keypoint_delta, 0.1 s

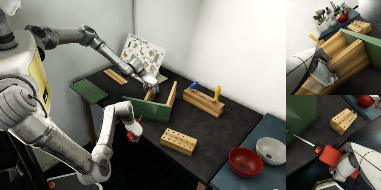R -60 960 862, -35 91 25, 86 41 -31, 0, tips 17 40 129, 24 57 132, 6 49 130, -11 57 130. L 59 894 1159, 5 100 0, -94 5 34, 10, tips 15 -31 133, 26 -57 135, 6 -57 135, -11 -57 132. Base. Camera 1736, 0 61 79, 100 0 0

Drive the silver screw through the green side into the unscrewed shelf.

R504499506495497499494498499t502523491i498487495m499499500r499498500 L497511498507499495489500502t504463484i495521490m499511494r500505498 B500500500
